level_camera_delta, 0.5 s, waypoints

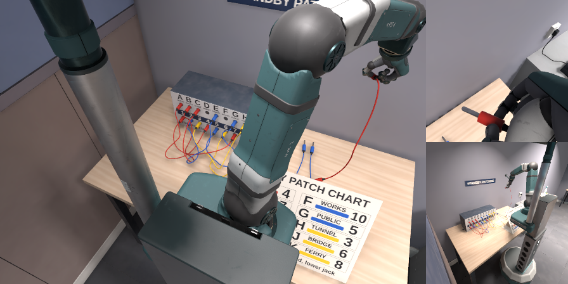R 427 515 658, -31 88 37, 93 36 -6, 3, tips 20 34 106, 18 58 108, 6 45 62. Base. Camera 963, -3 76 65, 100 5 0

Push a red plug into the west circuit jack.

R452366502512544518497t501514494i504484489m500500500 B500500500
